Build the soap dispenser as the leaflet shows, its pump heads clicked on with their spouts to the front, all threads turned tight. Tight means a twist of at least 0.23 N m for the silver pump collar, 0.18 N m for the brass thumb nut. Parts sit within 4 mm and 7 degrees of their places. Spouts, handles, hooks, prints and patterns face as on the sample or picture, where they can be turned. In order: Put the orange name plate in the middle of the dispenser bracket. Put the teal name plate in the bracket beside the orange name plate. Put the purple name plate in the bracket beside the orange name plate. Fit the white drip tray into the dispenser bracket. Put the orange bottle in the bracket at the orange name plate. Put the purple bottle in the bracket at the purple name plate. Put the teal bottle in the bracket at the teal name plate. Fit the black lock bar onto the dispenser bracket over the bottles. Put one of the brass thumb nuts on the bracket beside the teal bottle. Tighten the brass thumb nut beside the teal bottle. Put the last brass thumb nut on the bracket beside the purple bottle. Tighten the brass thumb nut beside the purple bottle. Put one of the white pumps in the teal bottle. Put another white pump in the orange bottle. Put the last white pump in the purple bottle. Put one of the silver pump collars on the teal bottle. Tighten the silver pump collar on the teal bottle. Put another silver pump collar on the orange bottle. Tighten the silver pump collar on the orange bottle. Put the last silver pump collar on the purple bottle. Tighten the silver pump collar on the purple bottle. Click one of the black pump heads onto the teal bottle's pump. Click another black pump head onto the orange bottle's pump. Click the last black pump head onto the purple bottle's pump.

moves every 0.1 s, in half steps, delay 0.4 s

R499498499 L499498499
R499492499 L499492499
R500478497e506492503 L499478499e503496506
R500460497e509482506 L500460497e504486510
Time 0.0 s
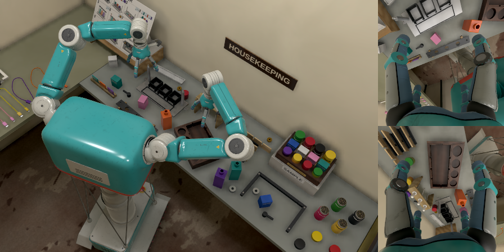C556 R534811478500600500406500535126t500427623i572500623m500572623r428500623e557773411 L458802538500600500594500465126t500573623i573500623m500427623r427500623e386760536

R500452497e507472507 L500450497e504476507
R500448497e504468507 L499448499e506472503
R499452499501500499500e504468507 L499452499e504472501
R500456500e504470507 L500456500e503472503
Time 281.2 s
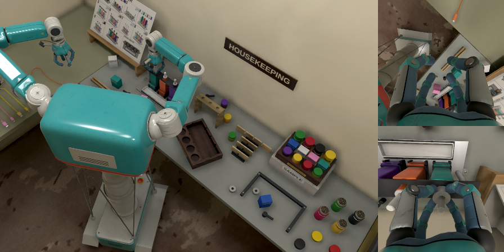C556 R469852578500600500512500599025t500482621i520500622m500520622r481500622e517799522 L360820558501600499434501575035t500524623i524500623m500476623r476500623e297762521

R500496497500608500500
R502494496500610500500
R502494496500610500500t500515492i476500487m500476487r524500486
R500494497500610500500t500505498i491500497m500491497r509500497e500502500
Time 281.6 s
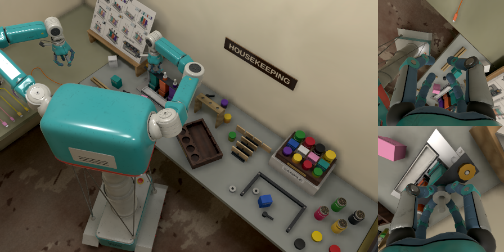C556 R469852578499600500587500550025t500482621i520500622m500520622r482500622e517800522 L360820558501600499434501575035t500524623i524500623m500476623r476500623e297762521

R500494497500602500500t500499500i501500500m500501500r499500500
R502496496500564500500t500498500i502500500m500502500r498500500
R500496497500518500500t500497499i503500499m500503499r497500499
R500496497500460497500t500497500i503500500m500504500r497500500
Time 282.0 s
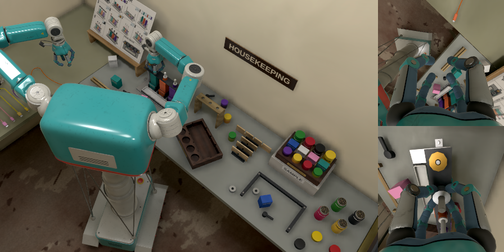C556 R469852578499600500598501479026t500481622i520500622m500520622r481500622e517801522 L360821558501600499434501575035t500524623i524500623m500476623r476500623e297762521

R500496497502414499500t500494500i506500500m500506500r493500500
R500498497500394500500t500494501i505500501m500505501
R502498499500390500500i504500501m500504501r495500500e501490502
R500496500500390500500
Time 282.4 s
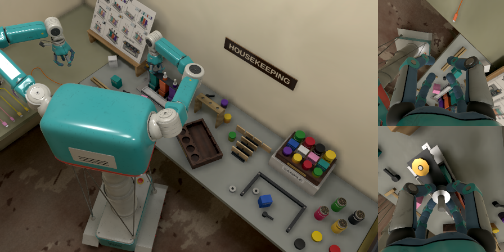C556 R469852578500600501596500473034t500477622i524500622m500524622r477500623e516801522 L360820558501600499434501575035t500524623i524500623m500476623r476500623e297762521

R499496498500392500500
R499498498500392500500i501500500m500501500
R499498498500392500500
R500498497500392500500r499500500e501490502
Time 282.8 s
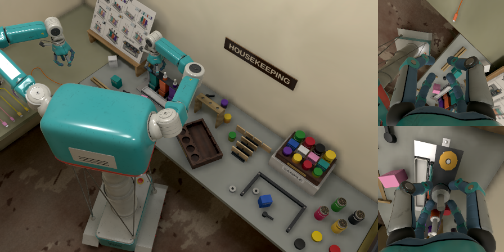C556 R469852578500600501585500553043t500472623i528500623m500528623r472500623e517800522 L360820558501600499434501575035t500524623i524500623m500476623r476500623e297762521

R499496498500392500500
R499496498502390499500
R499498498502390499500
R500498497500390500500
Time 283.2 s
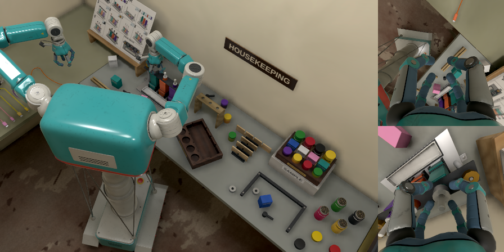C556 R469852578499600500518500598044t500471623i529500623m500529623r471500623e517799522 L360821558501600499434501575035t500524623i524500623m500476623r476500623e297762521

R502496499499392498500
R500496500500392500500e500492500
R499496498500390500500
R500498497500392500500
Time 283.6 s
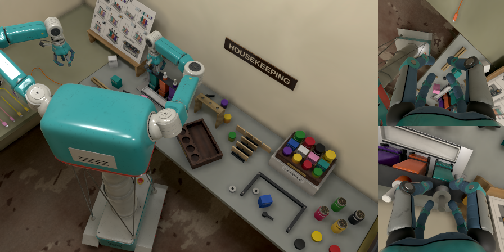C556 R469852577500600500440499580044t500471623i529500623m500529623r471500623e517798522 L360820558501600499434501575035t500524623i524500623m500476623r476500623e297762521

R500498497500392500500t500503500i496500500m500496500r503500500
R499498498502392499500t500508500i492500500m500492500r508500500e502494499
R499496498502392499500t500508498i488500496m500488496r512500497
R499496498500392500500t500501500i498500500m500498500r502500500
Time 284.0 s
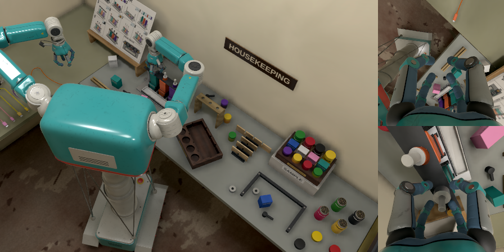C556 R469852578500600500402500519044t500471623i529500623m500529623r471500623e517797523 L360820558501600499434501575035t500524623i524500623m500476623r476500623e297762521

R500498497500398500500t500503501i497500501m500496501r503500501
R502498499500434500500t500506498i491500497m500490496r510500496
R502496499500474500500t500519490i473500484m500473484r527500484
Rt500523485i467500476m500466475r534500476
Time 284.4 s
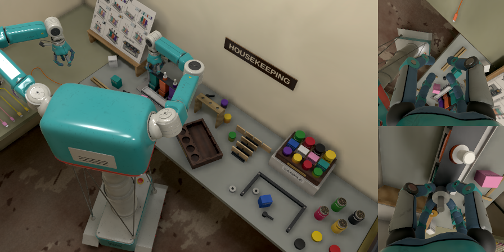C556 R469852578500600500419500441030t500478622i521500621m500521622r478500622e517796523 L360820558501600499434501575035t500524623i524500623m500476623r476500623e297762521

Rt500517491i476500485m500474484r527500484
Rt500515491i477500486r526500485
Rt500516491i476500485m500474484
R499494498502508499500i475500485m500473484r527500484
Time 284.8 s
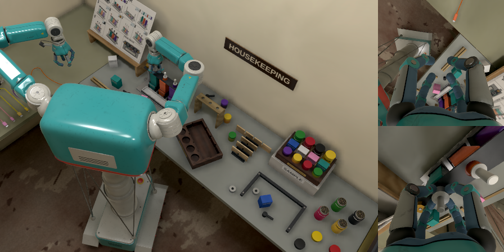C556 R469852578500600500441500419025t500481621i518500621m500520622r480500621e517796523 L360821558501600499434501575035t500524623i524500623m500476623r476500623e297762521

R500494497500540500500e500494503
R500494497500574500500t500517490i475500484m500473483
R500494497500590500500
R500494497500594500500i474500484m500472483r528500483
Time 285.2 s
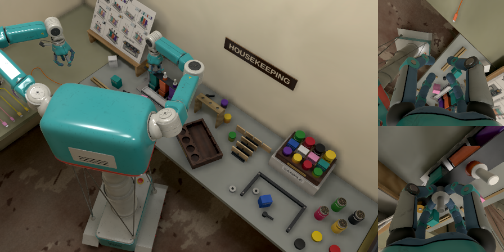C556 R469852578500600501439500421025t500481621i518500621m500520622r480500621e517796523 L360820558501600499434501575035t500524623i524500623m500476623r476500623e297762521

R500494497500594500500
R500494497500594500500t500520488i471500480m500469479r532500479
R500494497500594500500t500523485i467500476m500466474r535500475e500496500
R500494497500594500500t500525483i465500472m500463470r537500471
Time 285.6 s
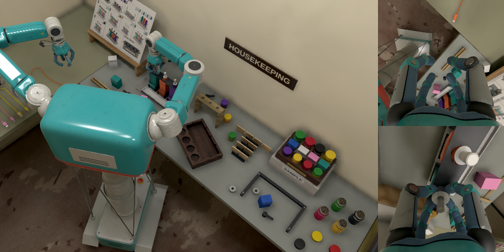C556 R469852578500600500402500481025t500481621i518500621m500520622r480500621e517797523 L360820558501600499434501575035t500524623i524500623m500476623r476500623e297762521

R499494496500594500500
R499494496500594500500
R500494497500594500500
R500494497500596500500
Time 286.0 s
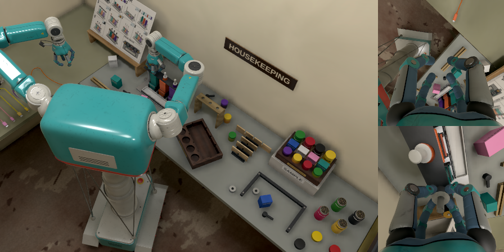C556 R469852578500600500409500542025t500482621i518500621m500519621r480500621e517797523 L360820558501600499434501575035t500524623i524500623m500476623r476500623e297762521

R500494497500596500500e500498500
R500494497500590500500
R500496497500464500500
hold
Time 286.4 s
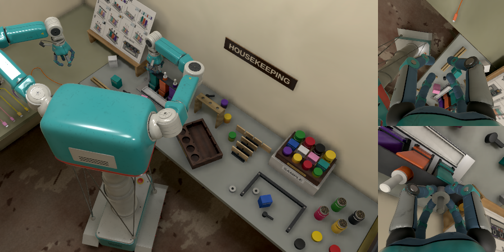C556 R469852578500600500459500591024t500482621i518500621m500519621r481500621e517798523 L360821558501600499434501575035t500524623i524500623m500476623r476500623e297762521

hold
hold
hold
R500496497500516500500
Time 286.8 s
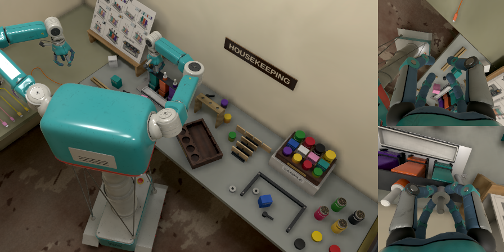C556 R469852578499600500461499592024t500482621i518500621m500519621r481500621e517798523 L360820558501600499434501575035t500524623i524500623m500476623r476500623e297762521

R500496497500530500500
R500496497500522500500
hold
hold
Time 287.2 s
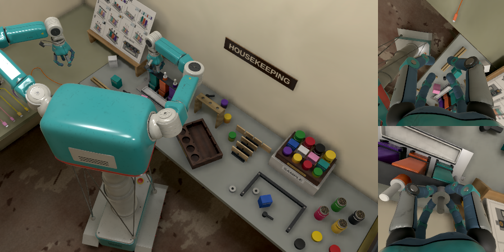C556 R469852578499600500466500594024t500482621i518500621m500519621r481500621e517798523 L360821558501600499434501575035t500524623i524500623m500476623r476500623e297762521

hold
hold
hold
hold
hold
